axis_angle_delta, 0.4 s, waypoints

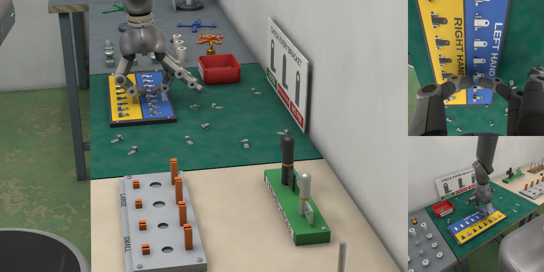R 491 -7 813, 5 0 -100, 100 6 5, 9, tips 0 -17 158, 30 119 162, 0 15 160, -30 123 158. Camera 521 -1571 1446, 6 90 -43, 100 -8 -2

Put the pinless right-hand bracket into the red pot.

position: 3.2 -7.7 1.3; rotation: 0.00 0.00 -1.00 26.0; gripper: 0.9; thumb: 0.0 0.0 0.0; index: 0.0 0.6 -0.5; middle: 0.0 0.0 0.0; ring: 0.0 0.2 -0.1
